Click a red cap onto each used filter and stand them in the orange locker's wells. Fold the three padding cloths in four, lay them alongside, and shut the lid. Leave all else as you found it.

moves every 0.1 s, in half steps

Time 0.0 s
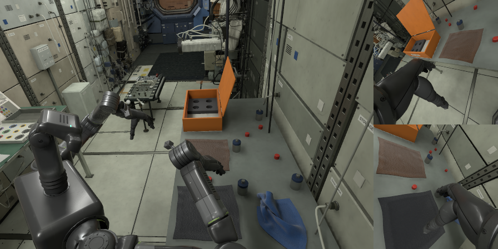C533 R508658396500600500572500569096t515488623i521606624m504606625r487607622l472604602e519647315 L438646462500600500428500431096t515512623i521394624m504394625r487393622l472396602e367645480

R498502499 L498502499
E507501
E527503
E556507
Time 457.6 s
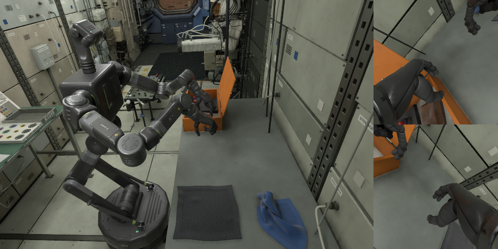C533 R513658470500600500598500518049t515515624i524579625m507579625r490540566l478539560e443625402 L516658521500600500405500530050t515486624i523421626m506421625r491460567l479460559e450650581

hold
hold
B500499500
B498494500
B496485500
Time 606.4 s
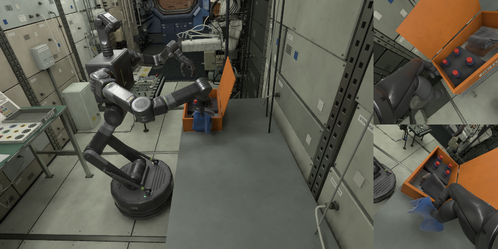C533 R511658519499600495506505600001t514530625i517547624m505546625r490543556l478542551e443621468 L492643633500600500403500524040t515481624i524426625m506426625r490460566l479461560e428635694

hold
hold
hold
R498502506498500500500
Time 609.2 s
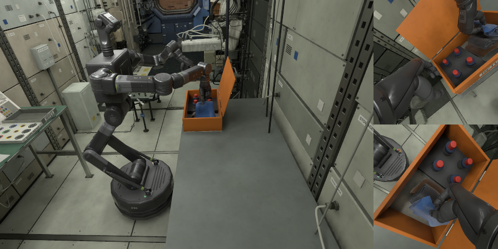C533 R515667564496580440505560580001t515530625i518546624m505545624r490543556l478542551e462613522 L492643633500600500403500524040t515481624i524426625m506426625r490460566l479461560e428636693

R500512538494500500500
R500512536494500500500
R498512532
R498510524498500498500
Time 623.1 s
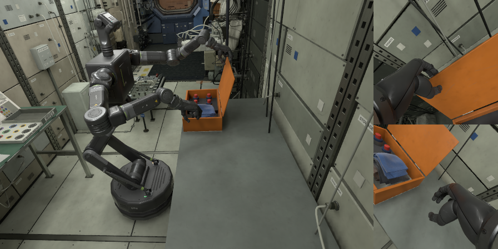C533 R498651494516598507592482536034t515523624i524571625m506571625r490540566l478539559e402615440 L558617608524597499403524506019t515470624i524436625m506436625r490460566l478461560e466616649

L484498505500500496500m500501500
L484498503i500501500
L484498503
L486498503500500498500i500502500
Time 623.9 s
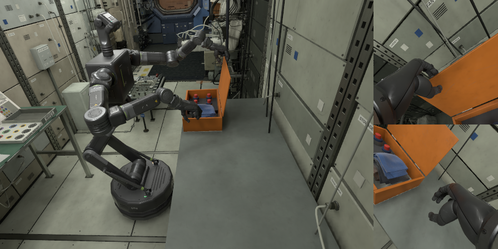C533 R498651494516598507592482536034t515523624i524571625m506571625r490540566l478539559e402615440 L553616608528596499404528506019t515470624i524436626m506436626r490460566l478461560e464619653

L484500503500500496500
L484500503e495500514
L486500503500500496500
L486500505m500500499
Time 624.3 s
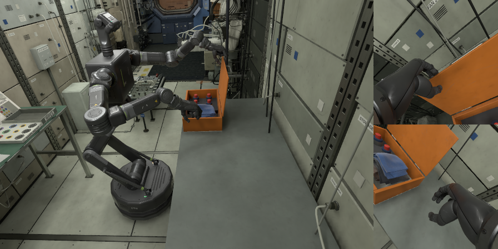C533 R498651494516598507592482536034t515523624i524571625m506571625r490540566l478539559e402615440 L550616609530595499405530506018t515470624i524437626m506437626r490460566l478461560e463620656

L484502503500500496500
L484502503
L482502503498500498500i499500500
L484500503498500498500
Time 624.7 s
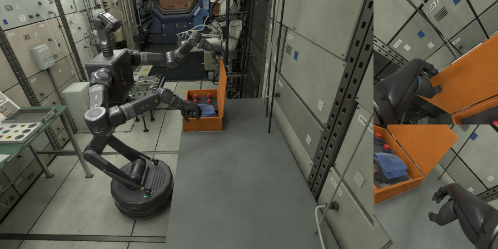C533 R498651494516598507592482536034t515523624i524571625m506571625r490540566l478539559e402615440 L548616609532595498405532506019t515470624i524437626m506436625r490460566l478461560e462622658

L484500503500500496500
L484500503i501500500
L484502503500500496500i501500500
L484502503
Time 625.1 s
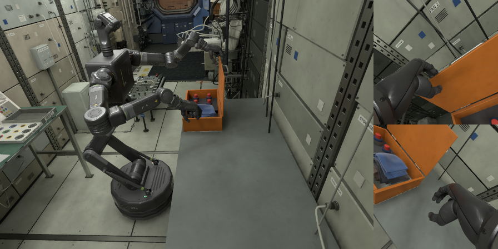C533 R498651494516598507592482536034t515523624i524571625m506571625r490540566l478539559e402615440 L545616609534594498406534505019t515470624i524436626m506436625r490460566l478461560e461624660

L484502503500502496500
L484500503
L484502505500500496500m500501500
L484502503
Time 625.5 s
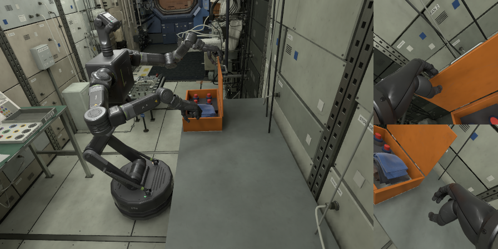C533 R498651494516598507592482536034t515523624i524571625m506571625r490540566l478539559e402615440 L543616609536593498407536506019t515470624i524436626m506436625r490460566l478461560e460625662

L484502503500500496500
L486502503500500496500
L486502503500500496500
L484502503500500496500
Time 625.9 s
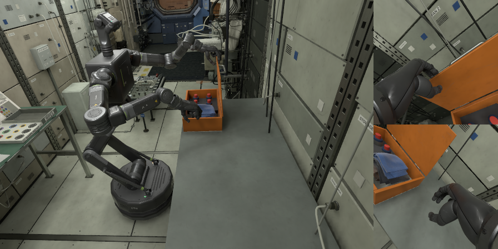C533 R498651494516598507592482536034t515523624i524571625m506571625r490540566l478539559e402615440 L540616609539592498408539506019t515470624i524436626m506437625r490460566l478461560e458627663

L484502503
L484504503500500496500
L486502503m499500501
L484504503500500496500
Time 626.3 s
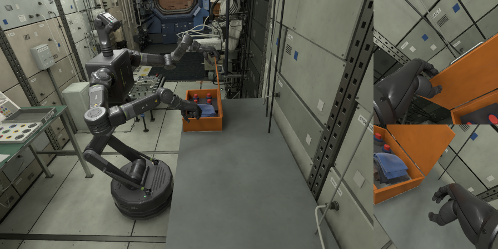C533 R498651494516598507592482536034t515523624i524571625m506571625r490540566l478539559e402615440 L538616609541591498409541506019t515470624i524436626m506436625r490460566l478461560e457628665

L484504503
L484504503498500496500m501500499
L488502503m501500499
L492502503500500498500
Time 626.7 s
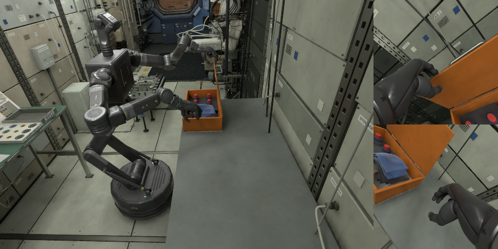C533 R498651494516598507592482536034t515523624i524571625m506571625r490540566l478539559e402615440 L535617610543590497410543505019t515470624i524436626m506436625r490460566l478461560e456630667

hold
hold
L490504503500500498500
L480504503500500494500
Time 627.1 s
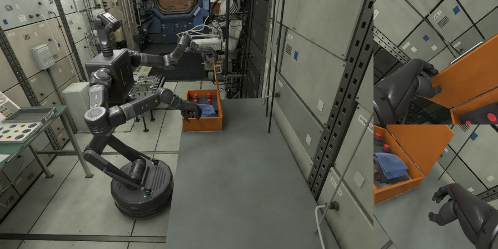C533 R498651494516598507592482536034t515523624i524571625m506571625r490540566l478539559e402615440 L535617610544590497410544506019t515470624i524436626m506436625r490460566l478461560e455630667

L466508504499500492500
L458510505499500488500
L450516505499500486500
L448520505499500484500e468522534
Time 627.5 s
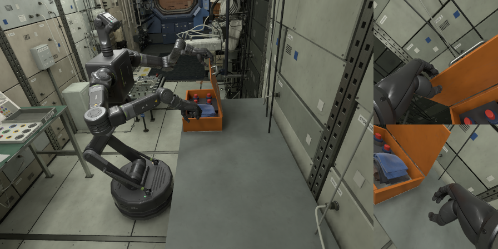C533 R498651494516598507592482536034t515523624i524571625m506571625r490540566l478539559e402615440 L528618610550586497414550505019t515470624i524436626m506436625r490460566l478461560e451634671

L446522505499500484500
L446524505499500484500
L448528503499502484500
L450532503499502484500
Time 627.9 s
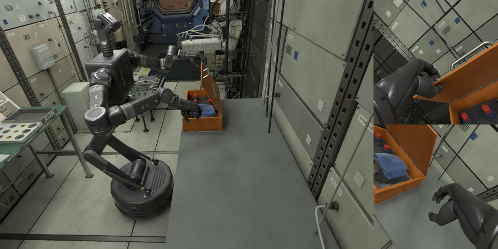C533 R498651494516598507592482536034t515523624i524571625m506571625r490540566l478539559e402615440 L518622611560580496420560505019t515470625i524436626m506436625r490460566l478461560e444639678

L450540505499500484500
L452542505497500482500
L454542505499500482500
L456544505499500484500
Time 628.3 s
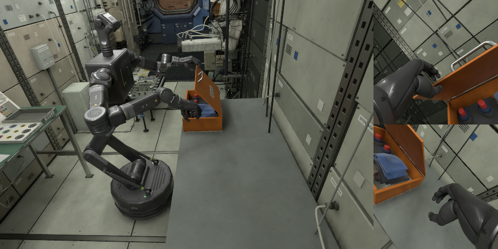C533 R498651494516598507592482536034t515523624i524571625m506571625r490540566l478539559e402615440 L509628611569572496428569505019t515471625i524436626m506436625r490460566l478461560e434646683

L458546503499500484500
L462548502499500484500
L462550502499500484500t499499499e445522518
L464552504499500484500e445520518
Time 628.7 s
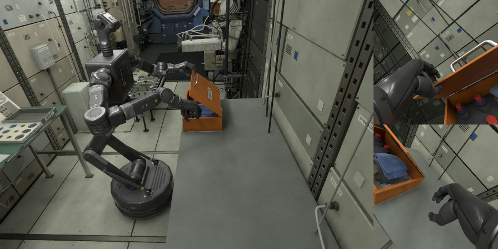C533 R498651494516598507592482536034t515523624i524571625m506571625r490540566l478539559e402615440 L501636612576564495436577504020t515471625i524436626m506436625r490460566l478461560e423652686

L466554504499500484500t500498499e445522514
L470556504499500484500e444524510
L472556502499500484500e446520505
L474556502499500484500t500497500e450518503
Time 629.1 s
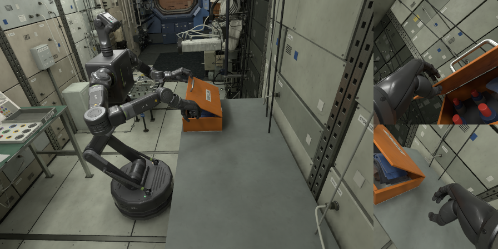C533 R498651494516598507592482536034t515523624i524571625m506571625r490540566l478539559e402615440 L495645612583556495445583504020t515471624i524436626m506436625r490460566l478461560e412656688

L476560504499500484500e454518501
L480560503499500484500e460518499
L484556503499500486500
L486550501499500488500
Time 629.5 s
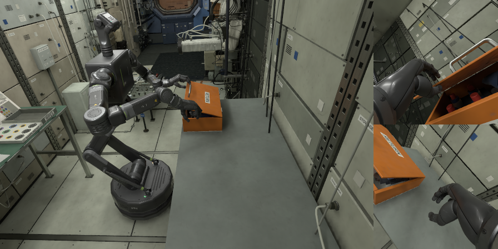C533 R498651494516598507592482536034t515523624i524571625m506571625r490540566l478539559e402615440 L491655612588547494454589503019t515470624i524436626m506436625r490460566l478461560e404659688

L488542501499500490500
L492532501499500492500
L496520502
L498512502
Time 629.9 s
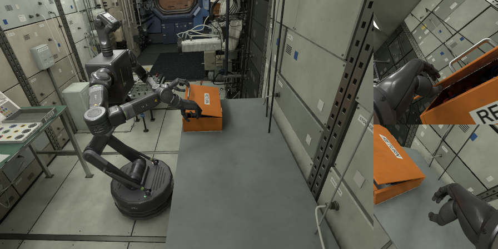C533 R498651494516598507592482536034t515523624i524571625m506571625r490540566l478539559e402615440 L489660613591542494459591503019t515470624i524436626m506436625r490460566l478461560e401661687

hold
hold
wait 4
L500508500
L498512500
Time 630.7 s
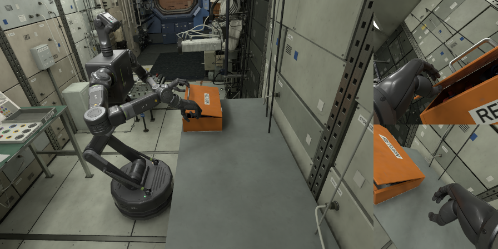C533 R498651494516598507592482536034t515523624i524571625m506571625r490540566l478539559e402615440 L489661612591542494459591503019t515470625i524436626m506436625r490460566l478461560e401661687

L496516500
L494520502t501497499
L494520502
L494520502
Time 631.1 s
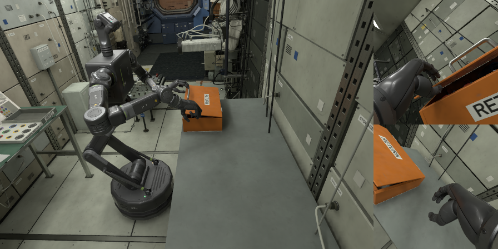C533 R498651494516598507592482536034t515523624i524571625m506571625r490540566l478539559e402615440 L488663613591542494459591503018t515469624i524436626m506436625r490460566l478461560e400661687

L496520500
L494520500t500498500
L494518500
L496514502
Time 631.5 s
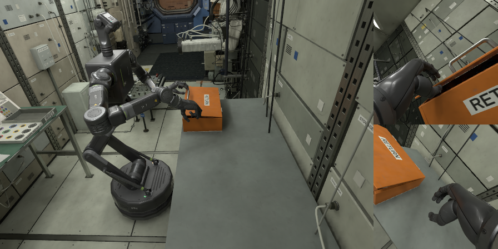C533 R498651494516598507592482536034t515523624i524571625m506571625r490540566l478539559e402615440 L487665613591542494459591503018t515470624i524436626m506436625r490460566l478461560e398662687

L496512502t500498500
L494510502
L492510501
L494508500t500499499
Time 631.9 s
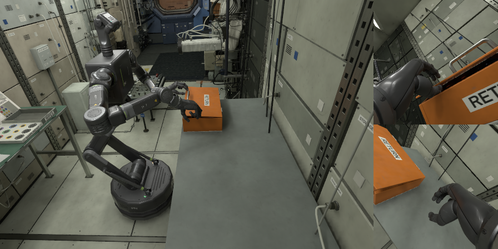C533 R498651494516598507592482536034t515523624i524571625m506571625r490540566l478539559e402615440 L486666613591542494458591503019t515470625i524436626m506436625r490460566l478461560e398662687

L494508500
L496510502
L496510502
L498510502
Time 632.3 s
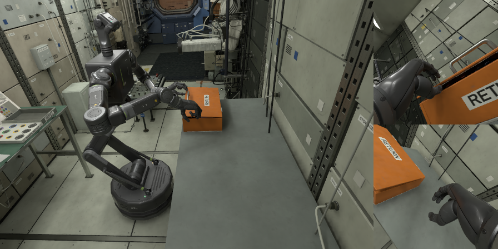C533 R498651494516598507592482536034t515523624i524571625m506571625r490540566l478539559e402615440 L485667613591542494458591503020t515471624i524436626m506436625r490460566l478461560e397662687

L498510500
L498510500
L498510502t500497500
L498510502
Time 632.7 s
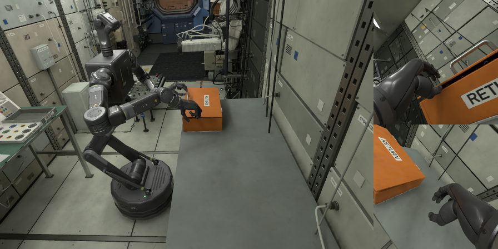C533 R498651494516598507592482536034t515523624i524571625m506571625r490540566l478539559e402615440 L485667613591542494458591503020t515471624i524436626m506436625r490460566l478461560e397662687

L498512502
hold
L498510502
L496510502
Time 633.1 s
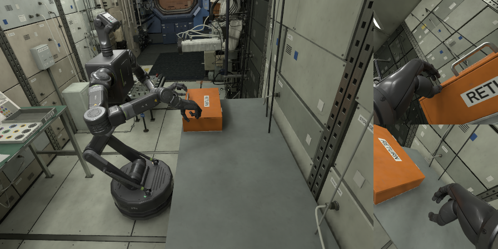C533 R498651494516598507592482536034t515523624i524571625m506571625r490540566l478539559e402615440 L484668613591542494459591503018t515469624i524436626m506436625r490460566l478461560e396662687

L492508501t499498499
L490508501t499500500
Lt500502500
hold
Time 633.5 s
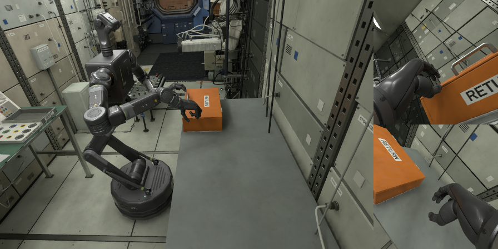C533 R498651494516598507592482536034t515523624i524571625m506571625r490540566l478539559e402615440 L483668613591542494458591503018t515469624i524436626m506436625r490460566l478461560e395662688

hold
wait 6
L502510500
L502512500
L502512500
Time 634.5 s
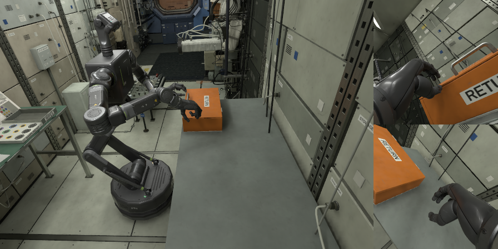C533 R498651494516598507592482536034t515523624i524571625m506571625r490540566l478539559e402615440 L483669613591542494458591503019t515470624i524436626m506436625r490460566l478461560e395662687

hold
hold
R496506500t500498501i500502500m500501500 L496506502t500501500i500499500m500499500
R490506501t500493501i500507500m500507500 L490504505t500507500i500493500m500493500
R482504501t500487500i500513500m500513500 L482504507500500502500t500512500i500488500m500488500
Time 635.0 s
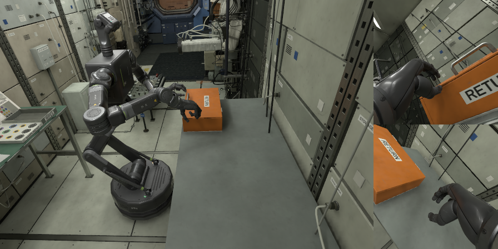C533 R497651494516598507592482536038t515520625i524574625m506573625r490540566l478539559e401615440 L482669613591542494458591503022t515472624i524434626m506434625r490460566l478461560e395662688

R478504503t500484500i500516500m500516500 L478502507t500516500i500484500m500484500
R476504504t500482500i500517500m500517500 L476502508500500504500t500518500i500483500m500483500
R478504503t500482500i500517500m500517500 L476502508t500518500i500483500m500483500e495486514
R482504501t500483498i500516499m500518500 L480504507t500518500i500483500m500482500e497486512
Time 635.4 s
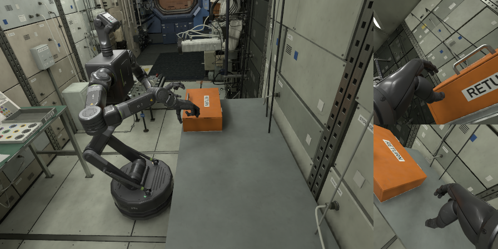C533 R492650495516598507592482536081t515499625i524595626m506594626r490540566l478539559e398613439 L478668614590543494457590503064t515492624i524413626m507414625r490460566l478461560e393659690

R486504501 L486506505t500518499i500483499m500482500
Ri500505499 Lt500514498i499489499m500486500
Li500492499
hold
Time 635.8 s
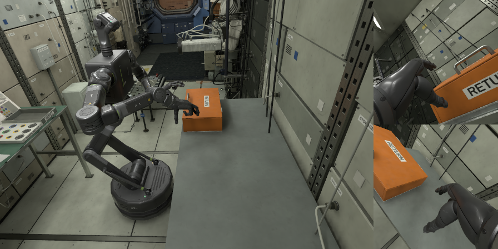C533 R490650495516598507592482536096t515488623i524605625m506607626r490540566l478539559e396613438 L476668615590543494457590503096t515511623i524396625m507395626r490460566l478461560e392658691

hold
hold
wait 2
R502510502
R504512500
